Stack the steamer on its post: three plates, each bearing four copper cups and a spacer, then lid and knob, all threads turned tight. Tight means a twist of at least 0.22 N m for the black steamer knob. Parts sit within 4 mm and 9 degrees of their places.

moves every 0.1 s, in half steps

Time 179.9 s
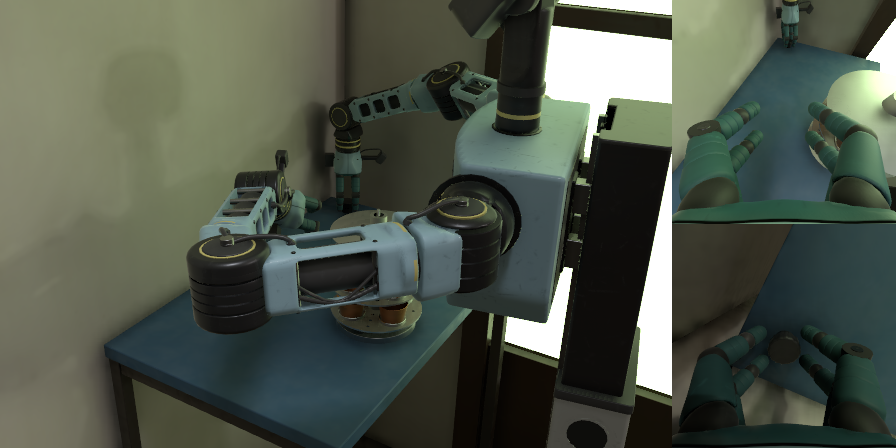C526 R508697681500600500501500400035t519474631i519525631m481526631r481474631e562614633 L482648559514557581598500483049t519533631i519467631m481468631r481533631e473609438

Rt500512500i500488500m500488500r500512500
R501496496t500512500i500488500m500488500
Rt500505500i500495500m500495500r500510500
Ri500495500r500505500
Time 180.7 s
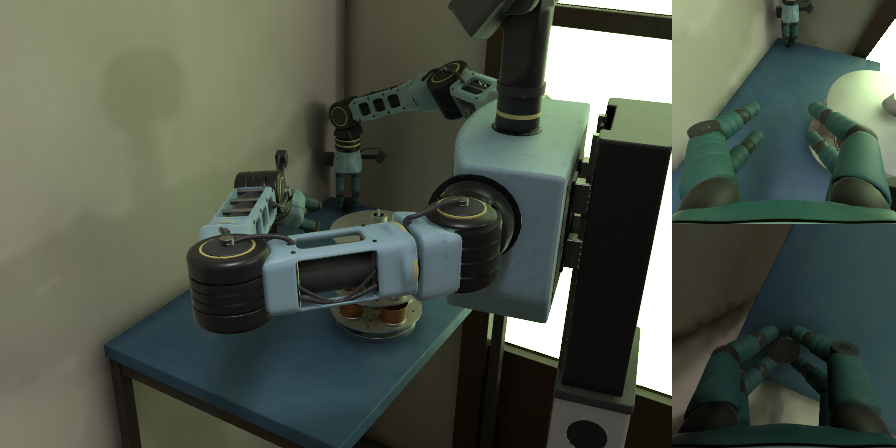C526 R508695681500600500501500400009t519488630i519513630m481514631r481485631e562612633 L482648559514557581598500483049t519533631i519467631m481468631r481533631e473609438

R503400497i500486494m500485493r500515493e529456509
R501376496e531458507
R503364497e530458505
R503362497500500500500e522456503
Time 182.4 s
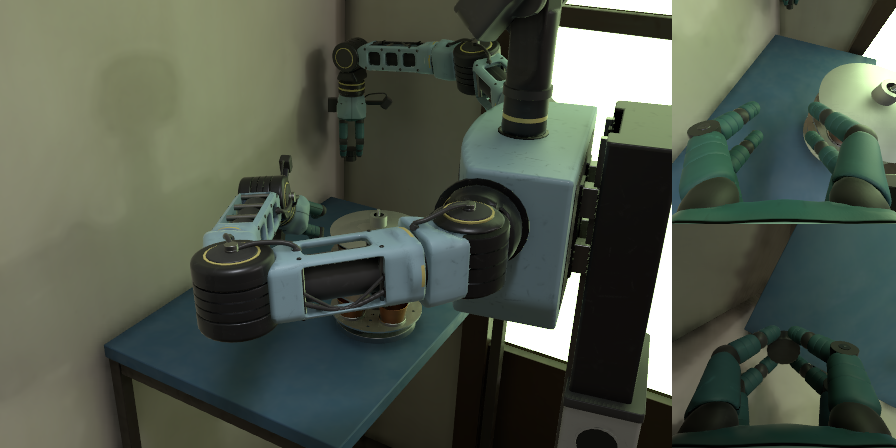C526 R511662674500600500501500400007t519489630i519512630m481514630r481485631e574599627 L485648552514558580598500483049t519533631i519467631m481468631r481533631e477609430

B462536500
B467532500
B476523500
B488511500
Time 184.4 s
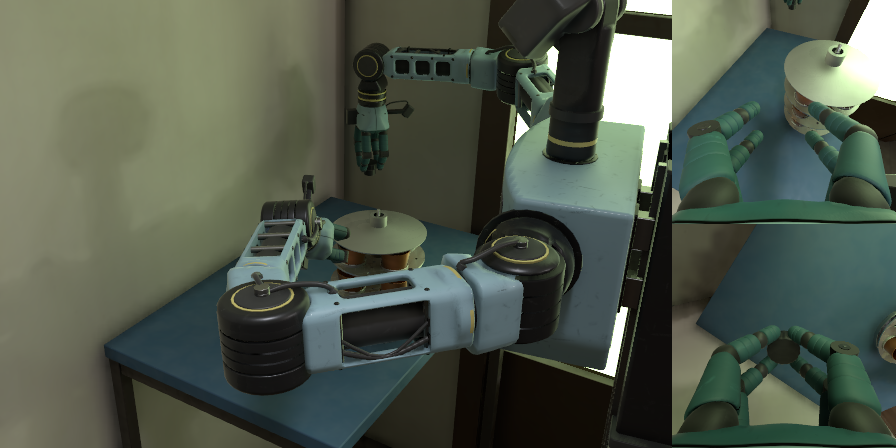C526 R520656642500600501525501403007t519489630i519512630m481513630r481485631e590599610 L494648533514557581598500482049t519533631i519467631m481468631r481533631e485609412

R502444350500418500500
R502444350498418499500e528490498
R502444350498418499500
R502446350498418499500
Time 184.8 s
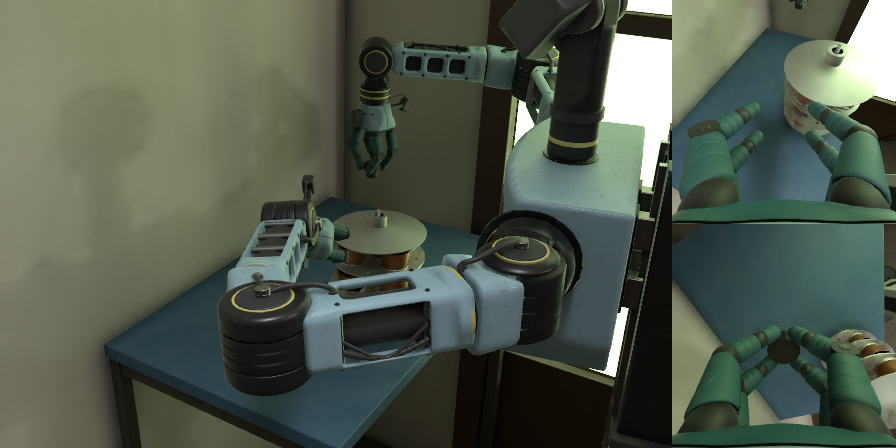C526 R520648619499600501563501423007t519489630i519512630m481513630r481485631e597598610 L494648533514557581598500482049t519533631i519467631m481468631r481533631e485610412

R502446348499418498500
R502446348499418498500
R502446348499418498500
R502450348497418497500e464462493
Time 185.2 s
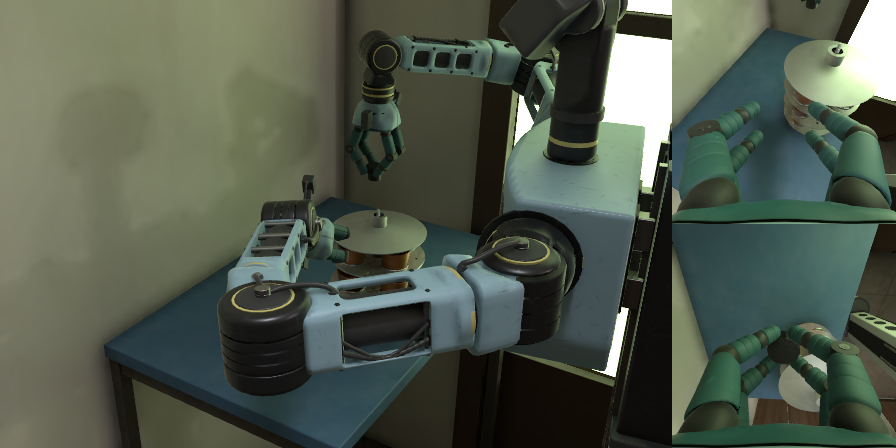C526 R520639596499600501590501457007t519489630i519512630m481513630r481485631e595595609 L494648533514557581598500483049t519533631i519467631m481468631r481533631e485609412

R500456348496416499500e455458490
R501468346498416499500e447458488
R502484350498418499500e440460484
R502502375498428499500
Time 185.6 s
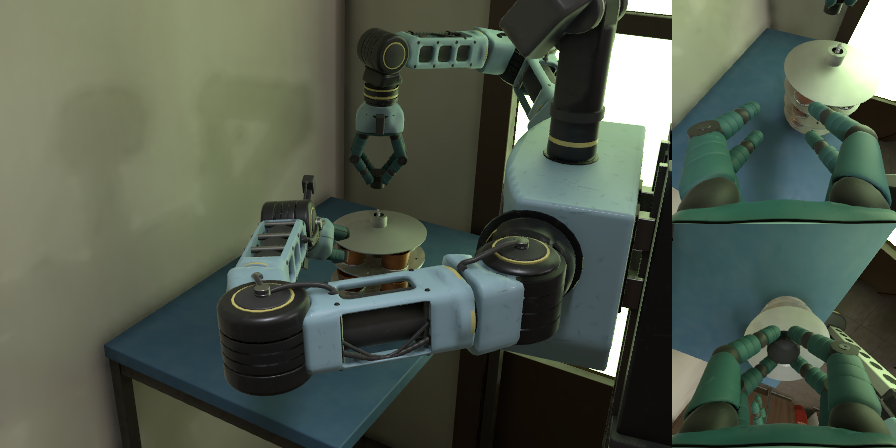C526 R520634573499600501600501500007t519489630i519512630m481513630r481485631e588589608 L494648533514557581598500483049t519533631i519467631m481468631r481533631e485609413

R503516407498442499500
R504516445496462499500
R502510471
hold
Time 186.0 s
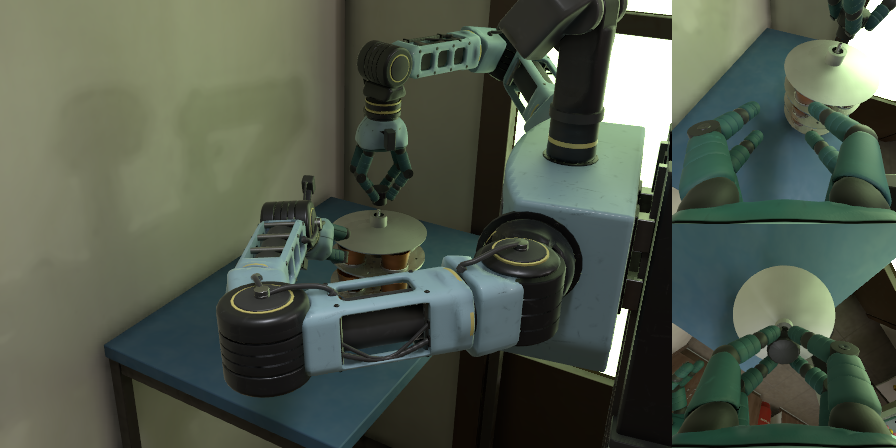C526 R521636562500600500597500525007t519489630i519512630m481513630r481485631e583587606 L494648533514557581598500483049t519533631i519467631m481468631r481533631e485610412

hold
hold
R502500499
R502504501
R502508501
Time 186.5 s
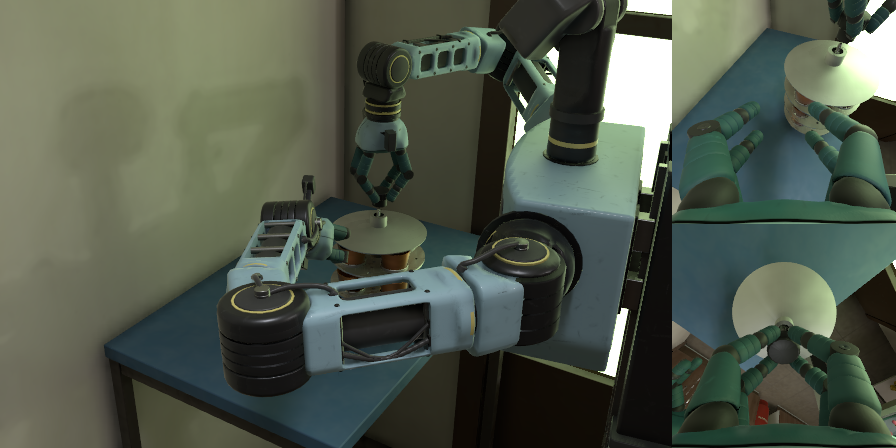C526 R521636561500600499596500526007t519489630i519512630m481513630r481485631e583587606 L494648533514557581598500483049t519533631i519467631m481468631r481533631e485610412

R500512500
R500512500
R501514498
R502514499502500501500
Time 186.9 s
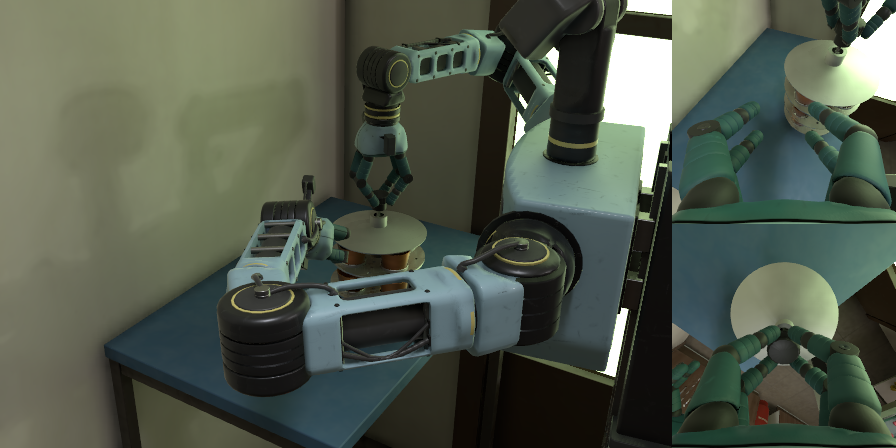C526 R520638561500600499596500526007t519489630i519512630m481513630r481485631e582588607 L494648533514557581598500483049t519533631i519467631m481468631r481533631e485610412

R502514499
R502514499
hold
hold
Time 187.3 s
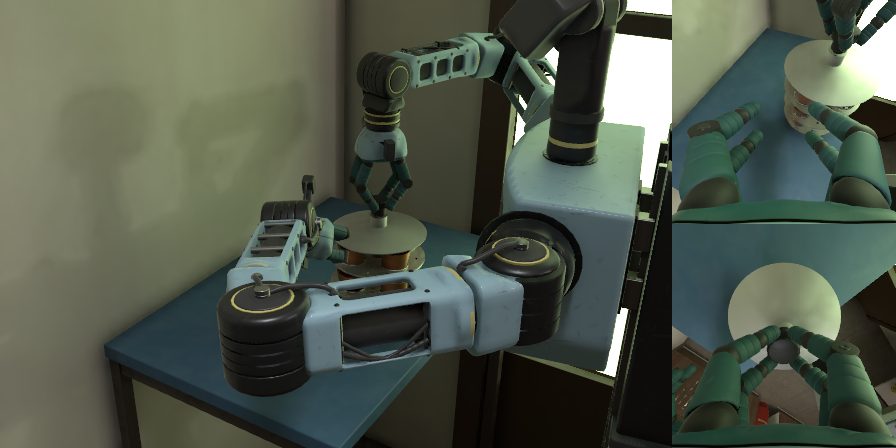C526 R520641562500600500596500526007t520489630i519512630m481513630r481485631e582589607 L494648533514557581598500483049t519533631i519467631m481468631r481533631e485610412

hold
R503498497500522500500
R503496497500550500500
R503496497500590500500e501490498
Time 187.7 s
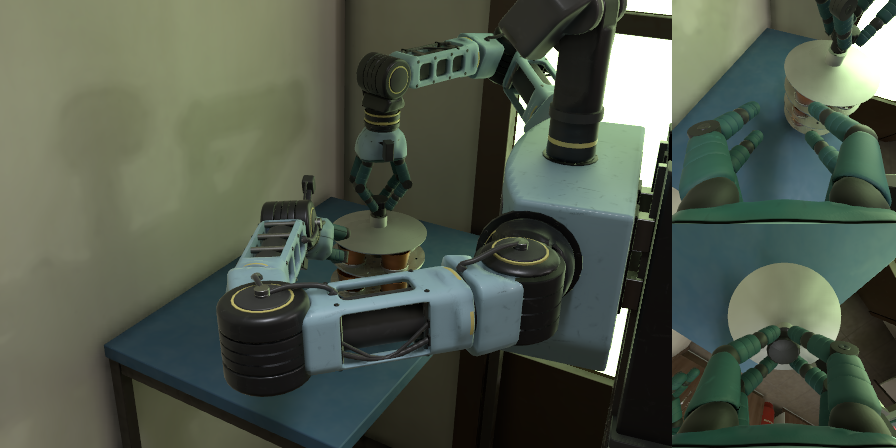C526 R520641562500600500598500518007t520489630i519512630m481513630r481485631e582589607 L494648533514557581598500483049t519533631i519467631m481468631r481533631e485610412

R503496497500624500500
R501496496500646500500e499482496
R501498496500658500500
R501498496500660500500e499484496
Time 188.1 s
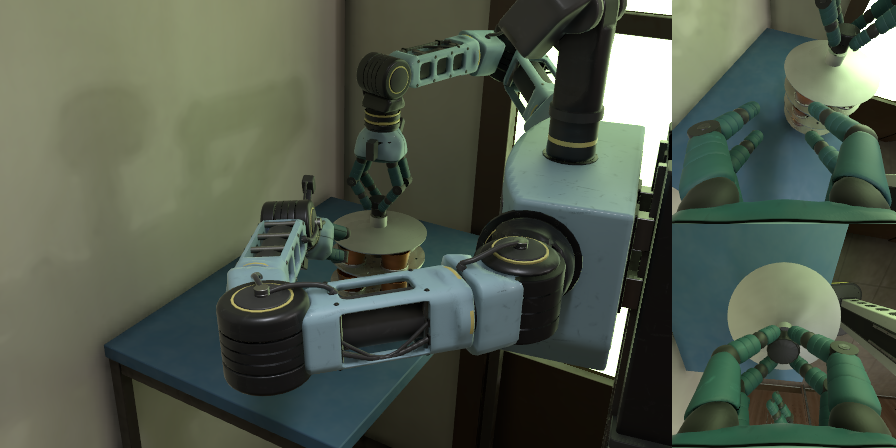C526 R520641562500600500586500449007t520489630i519512630m481513630r481485631e583587606 L494648533514557581598500483049t519533631i519467631m481468631r481533631e485609412

R501498496498662499500
R501498498498662499500e502482494
R502498499498662499500
R502498499500662500500
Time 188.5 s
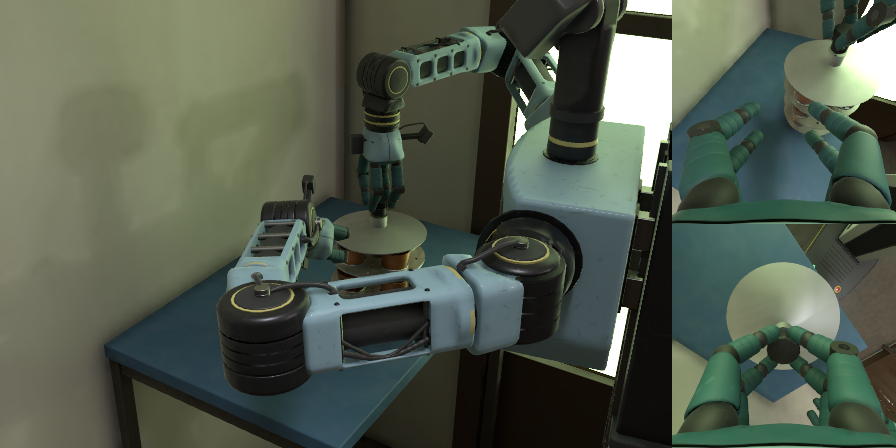C526 R520641562500600500517500401007t520489630i519512630m481513630r481485631e583585606 L494648533514557581598500483049t519533631i519467631m481468631r481533631e485609412

R502498499500662500500e500484494
R502498499500662500500
R502498499498662499500e502480492
R502498499498662499500
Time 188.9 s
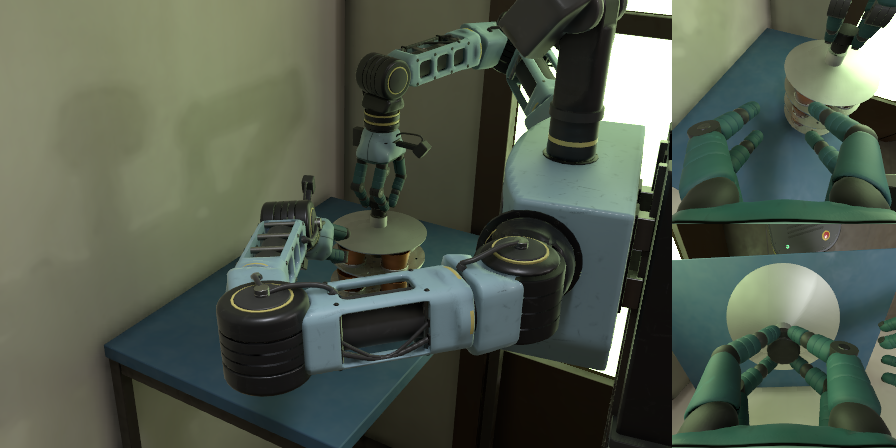C526 R520641561500600500435500424007t519489630i519512630m481514630r481485630e583582605 L494648533514557581598500483049t519533631i519467631m481468631r481533631e485609412

R502498499498662499500
R502498499500664500500e502482492
R502498499500664500500
R504498499500662500500e503478490
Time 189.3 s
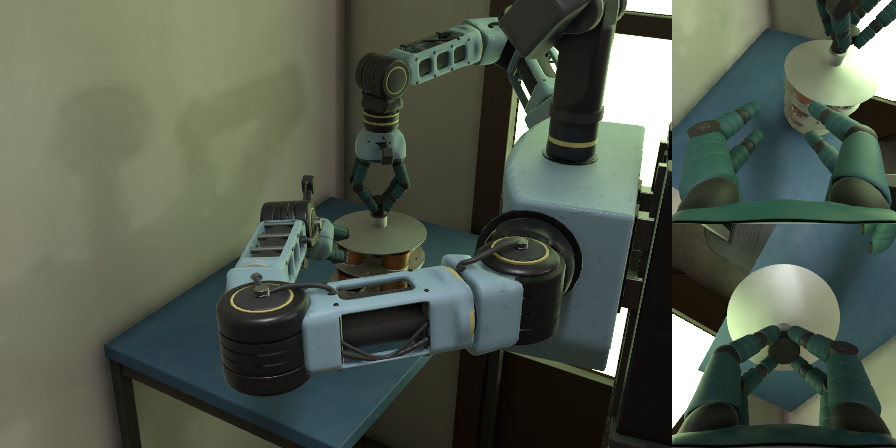C526 R520641561501600500400501502007t519489630i519512630m481514630r481486630e584580604 L494648533514557581598500483049t519533631i519467631m481468631r481533631e485609412

R504498499499662502500e503492497
R504498499499662502500
R505498497499662502500
R505498497500662500500e498504501
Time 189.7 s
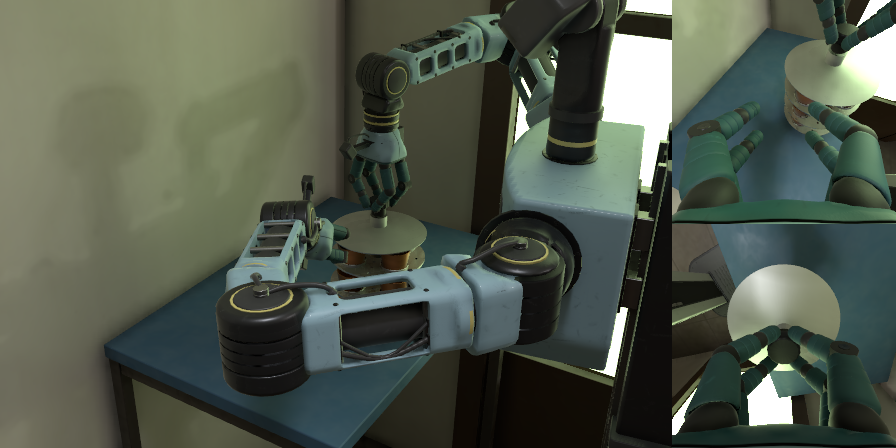C526 R520641562500600500437500578007t519489630i519512630m481514630r481486630e584578603 L493648533514557581598500483049t519533631i519467631m481468631r481533631e485609412

R505498497500662500500
R505498497500662500500
R505498497500660500500
R505498497500644500500e500484492
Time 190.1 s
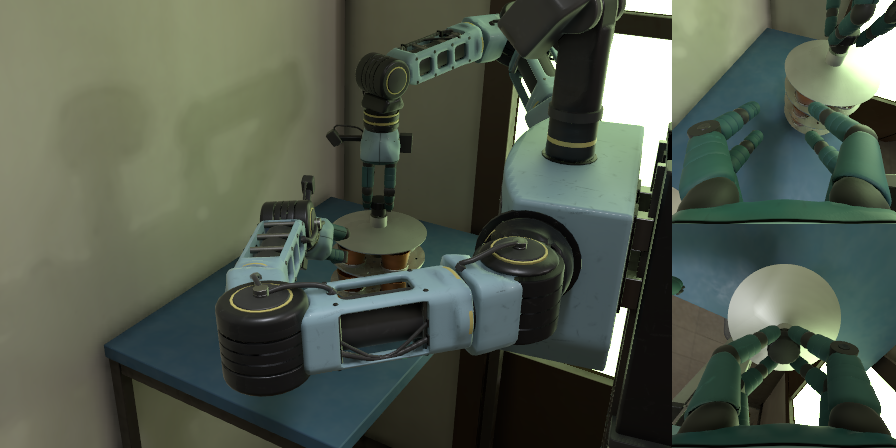C526 R520641562500600500519500598007t519489630i519512630m481514630r481486630e584578603 L493648533514557581598500483049t519533631i519467631m481468631r481533631e485609412

R505498497500620500500
R503498497500580500500
hold
hold
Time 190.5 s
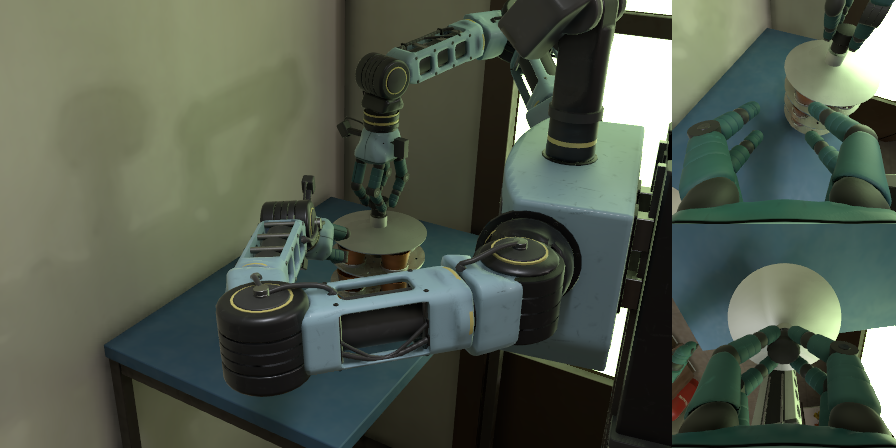C526 R520641562500600500566500575007t520489630i519512630m481514630r481486630e585576602 L494648533514557581598500483049t519533631i519467631m481468631r481533631e485609412

hold
hold
hold
R506498495500498500500r500514494
R506496495499494502500t499503498i500492496m500491496r500509496
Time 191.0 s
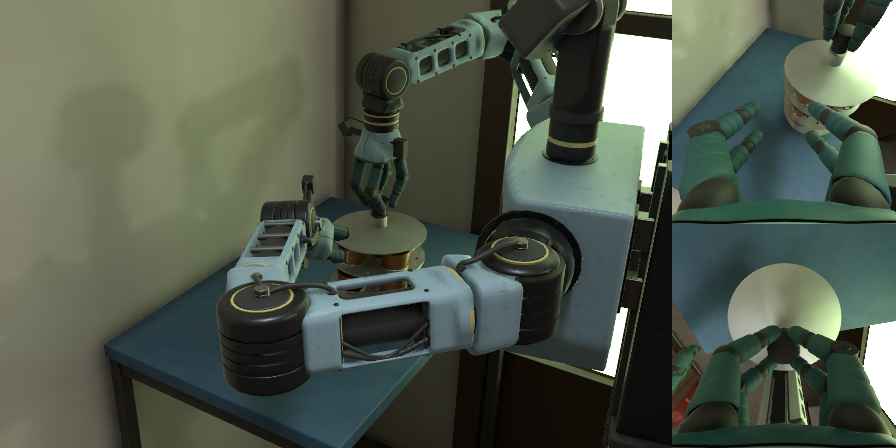C526 R520641562500600500568500573007t520489630i519512630m481514630r481486630e585576602 L494648533514557581598500483049t519533631i519467631m481468631r481533631e485609412

R506496495499484502500t499496500i500502499m500500499r500500499
R506496495500468500500t499491502i500508501m500507501r500494501
R504496495500430500500t499491502i500509501m500508501r500494501
R503498497502390501500t499492501i500509501m500508501r500494500e494510505
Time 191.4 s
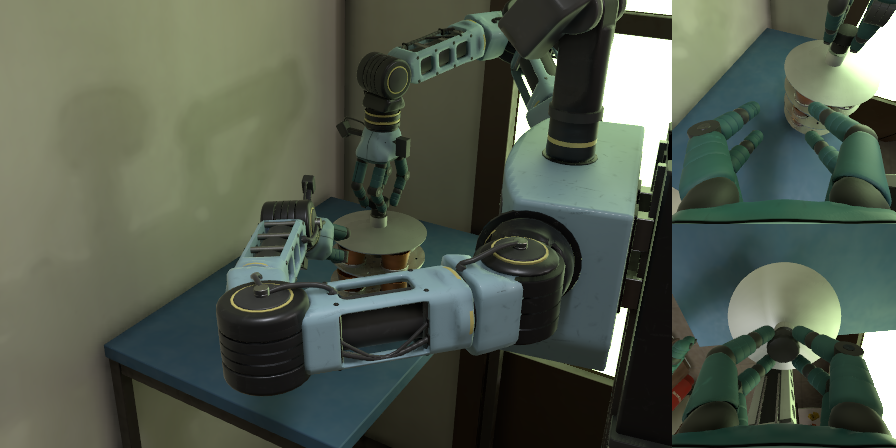C526 R521640561500600500557500582021t519481631i519518631m481518631r481481631e585577603 L494648533514557581598500483049t519533631i519467631m481468631r481533631e485609412

R501500498502360501500i500505501m500503500r500497500
R500500500500346500500t500499500i500501500r500499500
R502500501500342500500t500501500e494518506
R502498499500340500500i500499500r500501500
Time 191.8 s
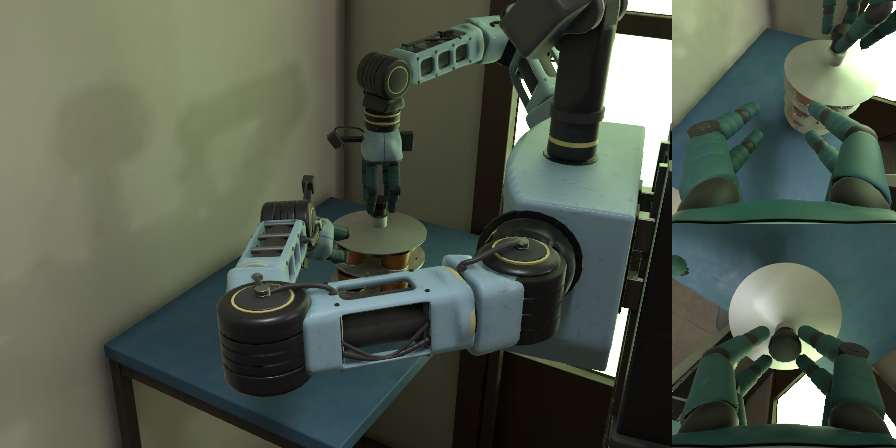C526 R520641561500600500482500598028t518478631i519522631m481521631r481478631e584580604 L494648533514557581598500483049t519533631i519467631m481468631r481533631e485609412

R502498499500340500500t500501500
R502498499502340501500e494514505
R501500498500340500500
R501500498500340500500
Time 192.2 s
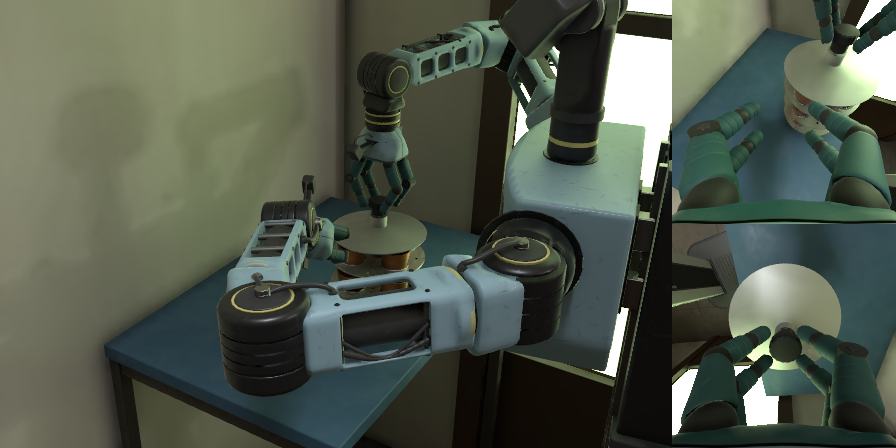C526 R521640561500600500414500550026t518479631i519521631m481521631r481479631e584582605 L494648533514557581598500483049t519533631i519467631m481468631r481533631e485609412

R501500498500340500500e494514505
R502500499500340500500
R502498499502340501500
R502498499502340501500e495510503
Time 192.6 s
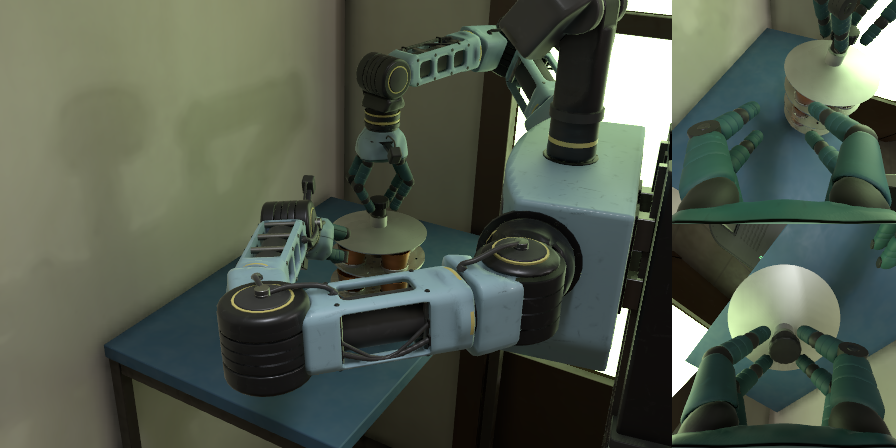C526 R521641561500600500406500467026t518479631i519521631m481521631r481479631e583585606 L494648533514557581598500483049t519533631i519467631m481468631r481533631e485609412

R502498499502340501500
R501500498502340501500
R501500498500340500500e493510502
R501500498502340499500
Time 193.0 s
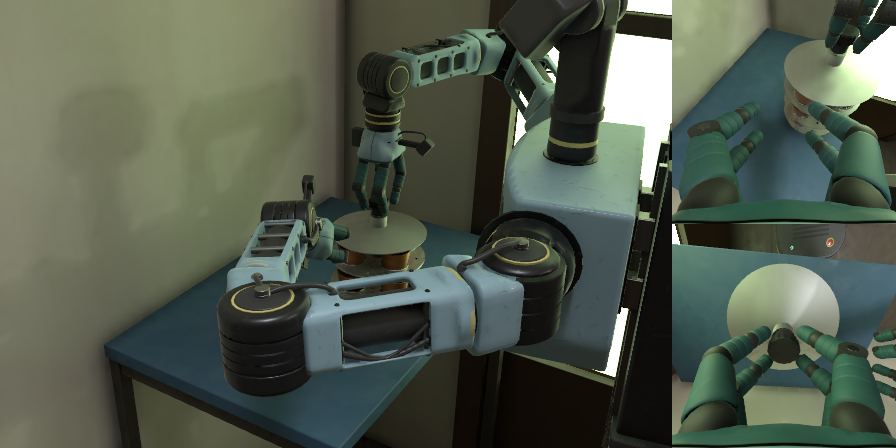C526 R520641561500600500464500407026t518479631i519521631m481521631r481479631e583587606 L494648533514557581598500483049t519533631i519467631m481468631r481533631e485609412

R502498499502340499500
R502498499502340501500e495512503
R502498499500340500500
R502500499500340500500e498508501
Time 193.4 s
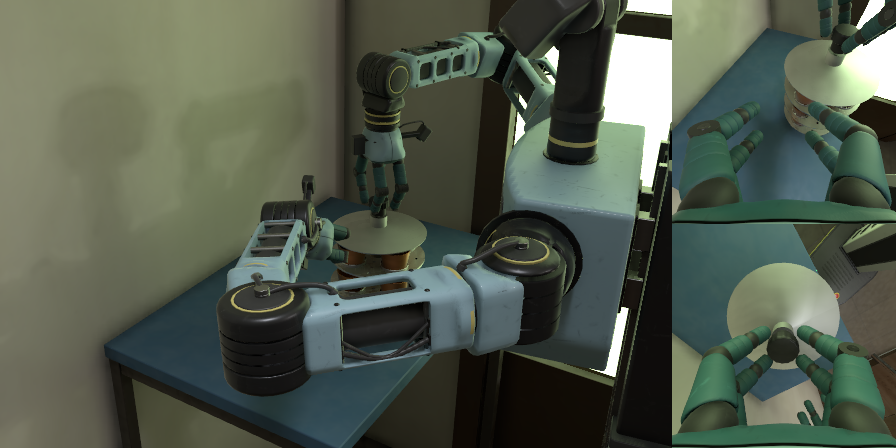C526 R521640561500600500548500412026t518479631i519521631m481521631r481479631e582589607 L494648533514557581598500483049t519533631i519467631m481468631r481533631e485609412

R502500499502340501500
R502500499502340501500
R502498499502340501500e496508501
R501498498500344500500
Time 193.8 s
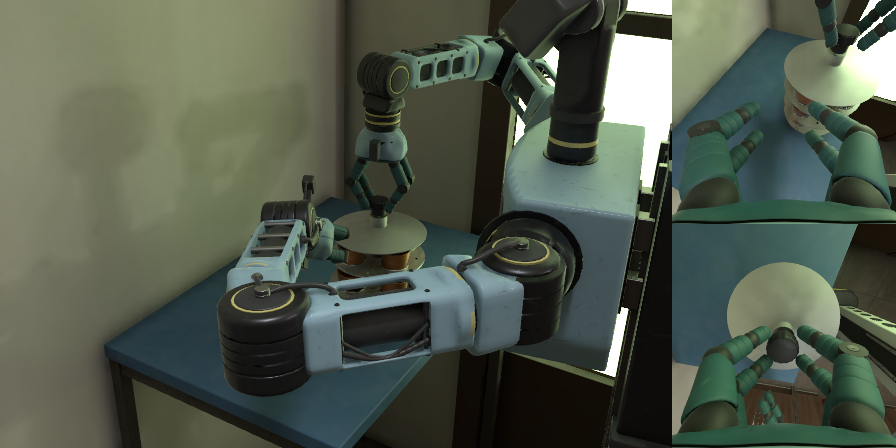C526 R521641562500600500598500479026t518479631i519521631m481521631r481479631e582590607 L494648533514557581598500483049t519533631i519467631m481468631r481533631e485609412

R501498498500360500500
R501500498500382500500
R502500499502422501500
hold
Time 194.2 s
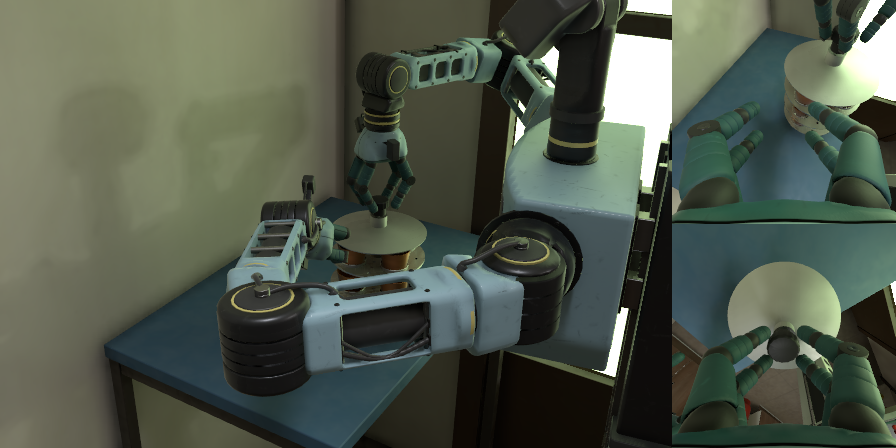C526 R520641561500600500589500545026t518479631i519521631m481521631r481479631e581592607 L494648533514557581598500483049t519533631i519467631m481468631r481533631e485609412

R502498499500482500500
hold
hold
hold
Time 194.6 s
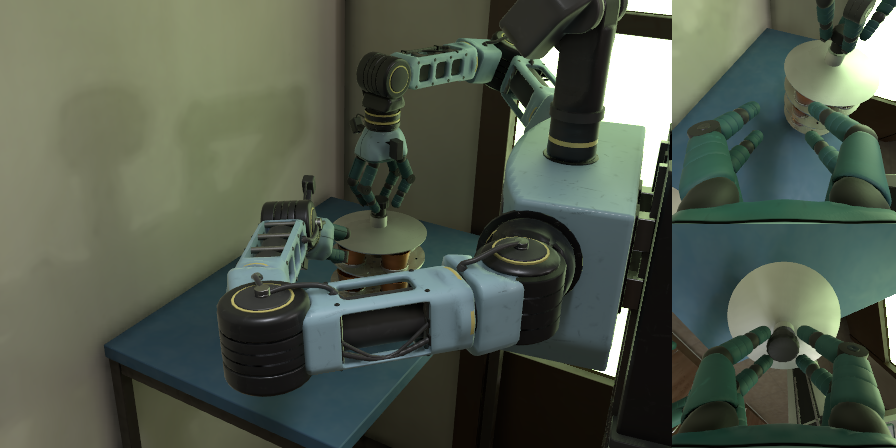C526 R521640562500600500585500552026t518479631i519521631m481521631r481479631e581592607 L494648533514557581598500483049t519533631i519467631m481468631r481533631e485609412

R501500498499502502500t500505500i500494500m500495500r500505500
R501500498499506502500i500490500m500490500r500510500
R501500498500516500500t500506500i500495500r500505500e501490498
R502500499500532500500t500506500i500495500m500496500r500505500
